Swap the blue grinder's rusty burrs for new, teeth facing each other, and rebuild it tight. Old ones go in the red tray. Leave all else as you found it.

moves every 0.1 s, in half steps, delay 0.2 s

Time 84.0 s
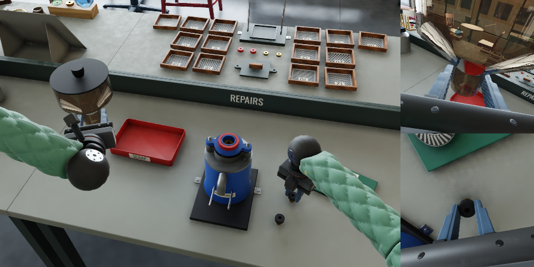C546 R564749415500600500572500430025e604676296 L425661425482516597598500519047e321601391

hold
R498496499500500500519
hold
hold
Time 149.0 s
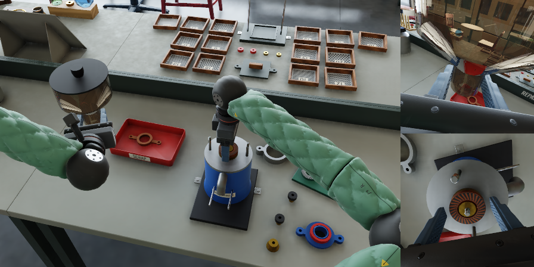C546 R514708431500600500475500403074e586659327 L425661425482516597598500519047e322600391

R498496499e492486508
Re489464507
Re488450503
Re484442504
Re481438505
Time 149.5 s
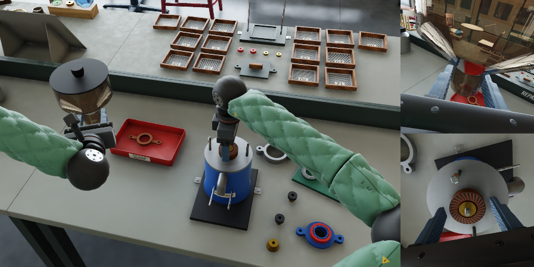C546 R514708431500600500475500403074e585651327 L425661426482516597598500519047e322600391

Re481444505
Re479446505
Re475442506
Re473442506
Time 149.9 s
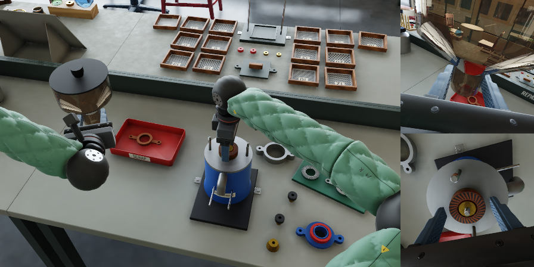C546 R513708431500600500475500403074e582638326 L425661426482516597598500519047e322600391

Re469444509
Re467446510
Re465448510
Re474468510
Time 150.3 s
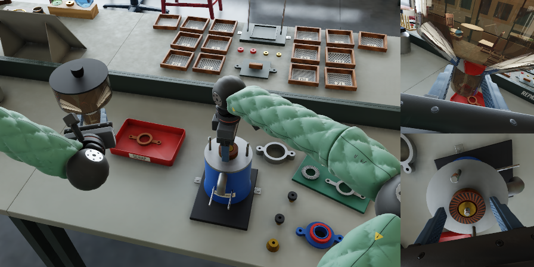C546 R514708431500600500475500403074e577624325 L425661426482516597598500519047e322600391

R500496498
hold
hold
hold
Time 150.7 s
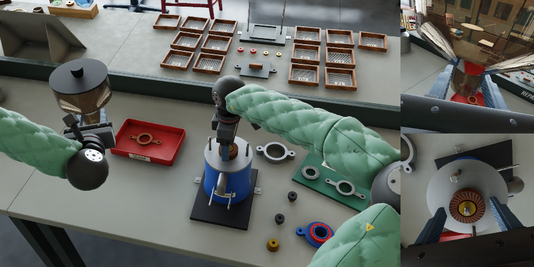C546 R514708431500600500475500403074e574619324 L425661426482516597598500519047e322600391

hold
R500496498500500500460
R500496498500500500460
R500498498500500500460
R500498498500500500460
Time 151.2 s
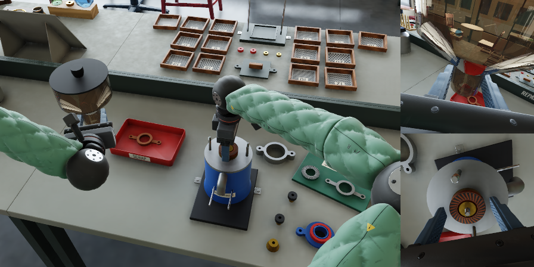C546 R514708431500600500475500403066e574619325 L425661426482516597598500519047e322600391

R500498498500500500490
R500498498500500500490
R500486498500500500490
R500466498
R500444498
R498430499e490480500
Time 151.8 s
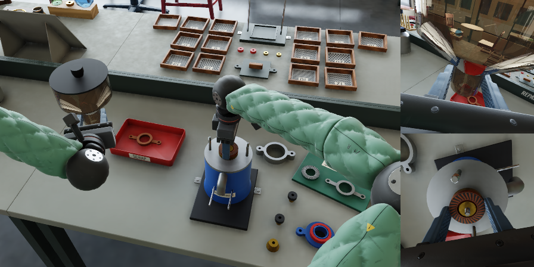C546 R514707431500600499475499403057e574619324 L425662426482516597598500519047e322601391

R497424497e486478501
R496434499e487484505
R486446509e479490517
R469460524e467494536
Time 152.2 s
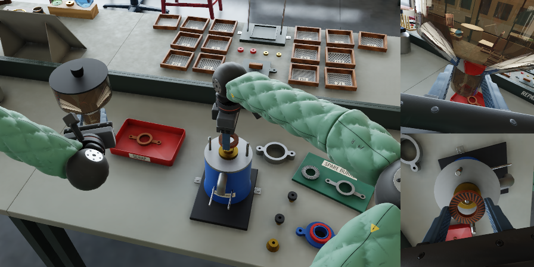C546 R513693431500600500475500403057e573613322 L425661425482516597598500519047e322600391

R447476539e452500556
R426490554e435506575
R416502561e427514583
R412508564e423520586
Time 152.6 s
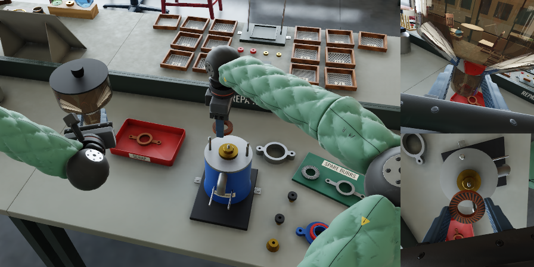C546 R504688439500600500475500403057e564611330 L425661426482516597598500519047e322600391

R418522562e425528583
R421538559e426536581
R432560551
R441574545
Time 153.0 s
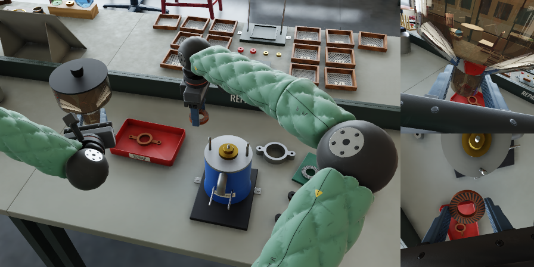C546 R486693452500600499475499403057e550614345 L424661426482516597598500519047e322600391

R451584536
R454588533
R456588531e450564557
R454592531e443566556
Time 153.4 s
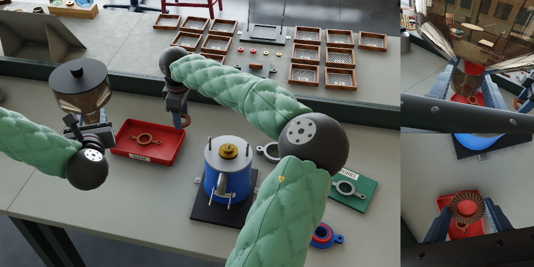C546 R476708460500600499475499403057e540624356 L424662426482516597598500519047e322600391

R458588532
R458588532
R465572527
R472556519
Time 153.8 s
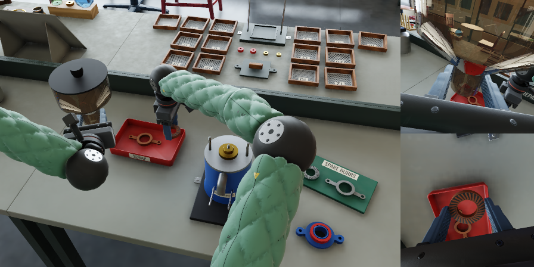C546 R466730469500600499475499403057e530636366 L424661426482516597598500519047e322600391

R484530510
R492510502
hold
hold
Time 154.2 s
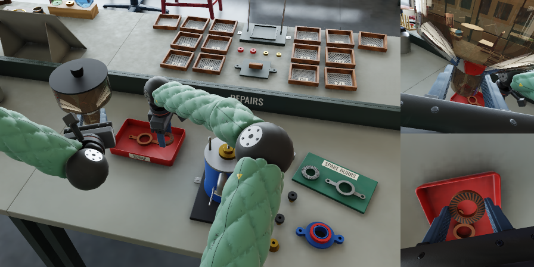C546 R461738472500600500475500403057e526642369 L424662426482516597598500519047e322600391

hold
hold
hold
R503496497
hold
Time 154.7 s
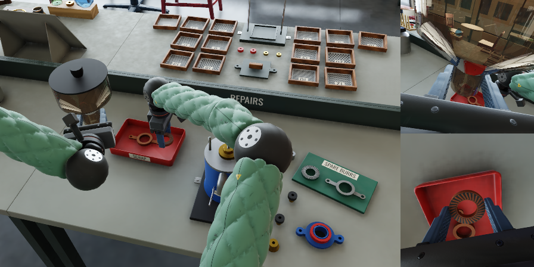C546 R461738472500600500475500403057e526642369 L424662426482516597598500519047e322600391

hold
hold
R496518499
R492538500
R494552499e476542520
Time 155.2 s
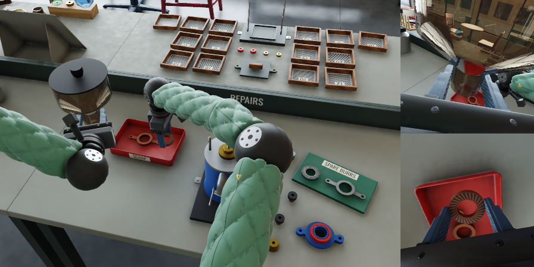C546 R461740472500600500475500403057e526643370 L424661426482516597598500519047e322600391

R498546499e479538517
R499538496e483540516
R499524496
R501510498
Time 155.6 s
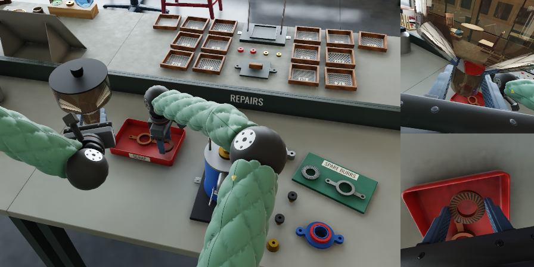C546 R460750472500600500475500403057e524647372 L424662426482516597598500519047e322600391

R501500498
hold
hold
R501496498500500500510
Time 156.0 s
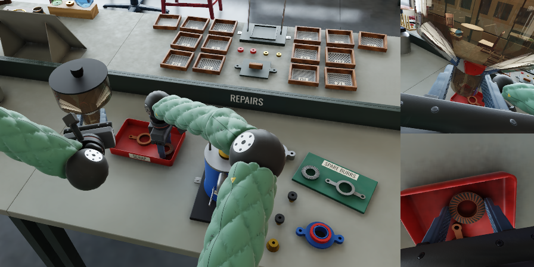C546 R460752472500600500475500403057e524649372 L424661426482516597598500519047e322600391

hold
hold
hold
R500484498
R500462498
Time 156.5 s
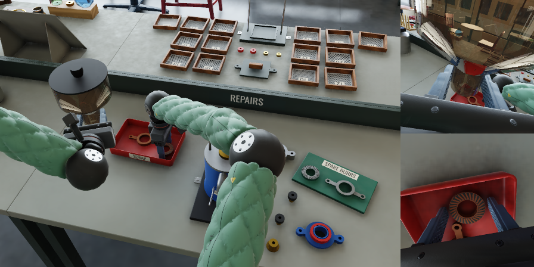C546 R460752472500600500475500403067e524649372 L424661426482516597598500519047e322600391

R505430497
R513406495
R526396490
R545400483e526460478
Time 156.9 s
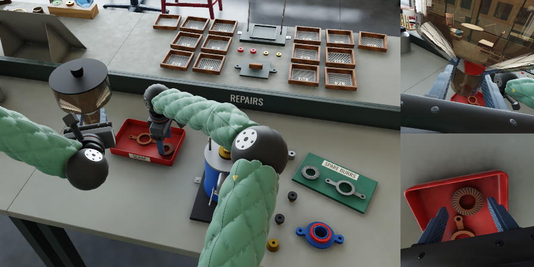C546 R461740472500600500475500403067e526642370 L424662426482516597598500519047e322600391

R561402482
R567404480
R567406480500500500507
R565408481
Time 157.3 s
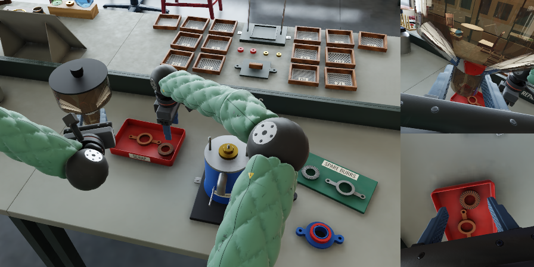C546 R474718468500600500475500403067e534631362 L424661426482516597598500519047e322600391

R567408478e530468470
R569408478
R575414476
R584426474
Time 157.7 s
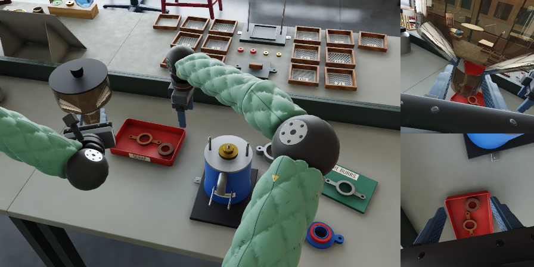C546 R486702465500600500475500403074e543622353 L424661426482516597598500519047e322600391

R592446472
R604464472e547500464
R608482469
R610488468
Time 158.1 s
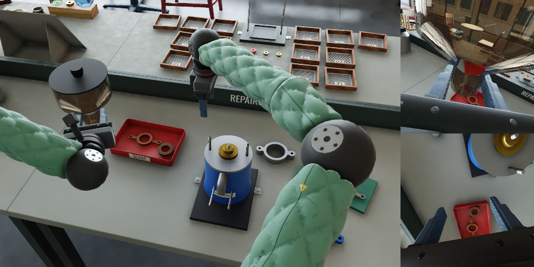C546 R507690459500600500475500403074e554618344 L425661426482516597598500519047e322600391

R609496466
R609498466e546518467
R610502468e544520467
R608508469e541524472
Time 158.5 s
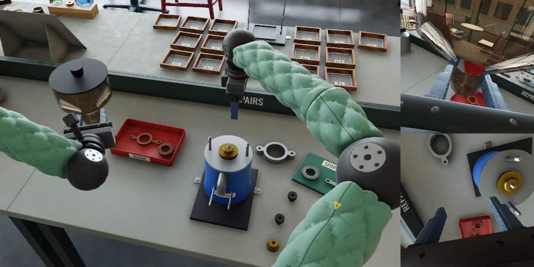C546 R530690453500600500475500403074e566619333 L425661426482516597598500519047e322600391

R604526470e542534476
R594544472e537540481
R586562474e534546488
R578574476e529550493
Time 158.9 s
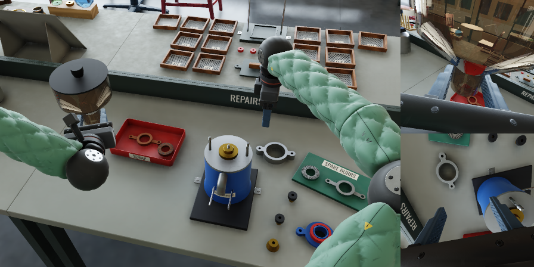C546 R551697448500600500475500403074e576623325 L425661425482516597598500519047e322600391

R569580480e526552496
R567586480e523556501
R567586480e521554501
R565584479
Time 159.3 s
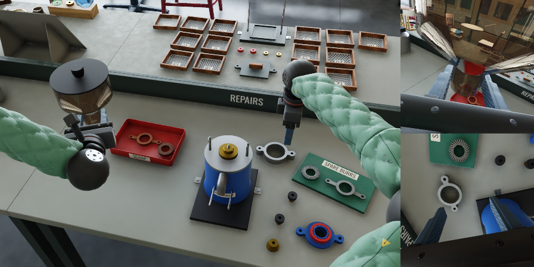C546 R566714444500600500475500403074e584631320 L425661426482516597598500519047e322600391

R565582479
R565582479
R554568483e517568504
R542554486e515568505
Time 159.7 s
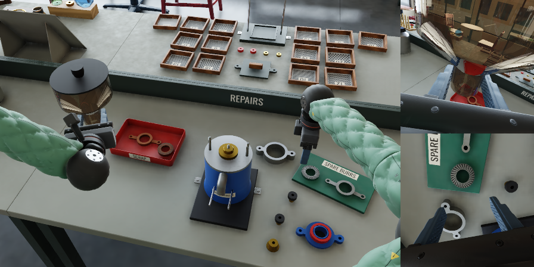C546 R578730440500600500475500403074e589641317 L425661425482516597598500519047e322600391

R525532492e506546507
R509510496
R498496499
hold
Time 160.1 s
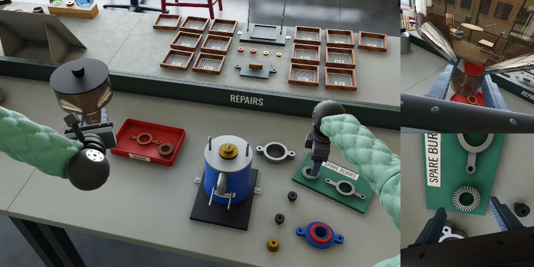C546 R584739438500600500475500403074e592649315 L425661425482516597598500519047e321600391

hold
hold
hold
R496496499
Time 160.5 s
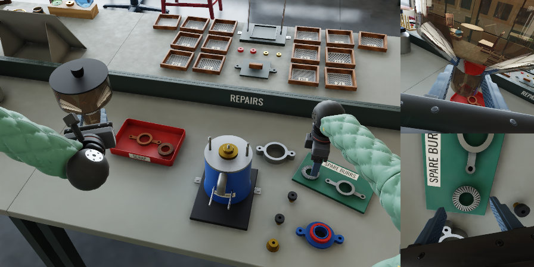C546 R584738438500600500475500403074e592649315 L425661425482516597598500519047e322600391

R494494499
hold
hold
hold
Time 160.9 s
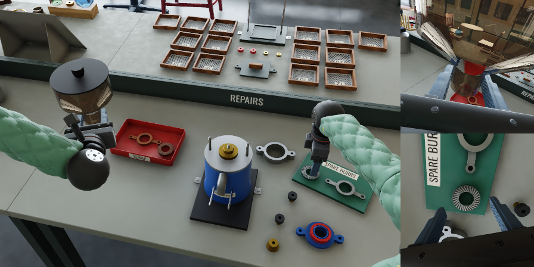C546 R584738439500600500475500403074e592649316 L425661425482516597598500519047e321600391

R498514500
R497532503
R495542503
R496540501
R498534499
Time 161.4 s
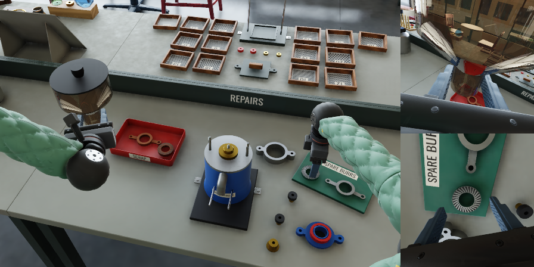C546 R583743439500600500475500403074e591652317 L425661425482516597598500519047e322600391

R498528499
R498516499
hold
hold
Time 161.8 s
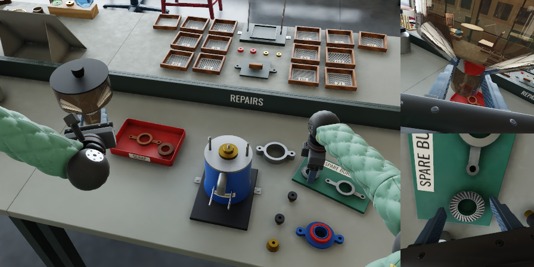C546 R583750439500600500475500403074e591655318 L425661425482516597598500519047e322600391

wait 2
R498496499500500500460
R498496499500500500460
R498496499500500500460
R500496498500500500460
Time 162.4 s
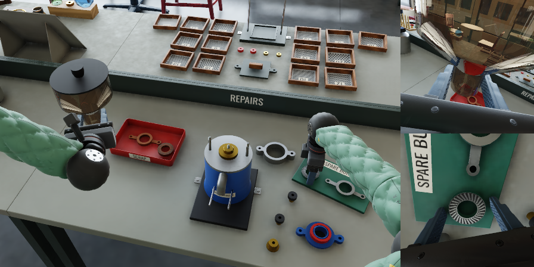C546 R583751439500600500475500403057e591655318 L425661425482516597598500519047e322600391

R500496498500500500490
R498496499500500500490
R498492499500500500490
R498472499e489492515
R496446499e491482506
